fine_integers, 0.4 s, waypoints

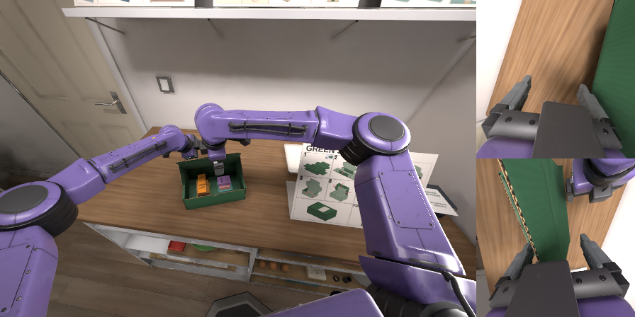R 544 -27 214, 37 -1 -93, 93 1 37, 94. L 708 44 109, 47 -34 -82, -87 -1 -49, 94. Base. Head -12 44. Camera 131 -15 607, 70 -15 -69, -21 -98 0
54400,-2700,21362,20006,20197,3799,9400,70790,4350,10928,-19530,21235,-9014,9375,0,0,0,-2100,7669

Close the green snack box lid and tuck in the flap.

54399,-2721,21353,20010,20198,3931,9400,70817,2627,10327,-19503,21184,-9053,9400,2,0,-4,-2104,7669
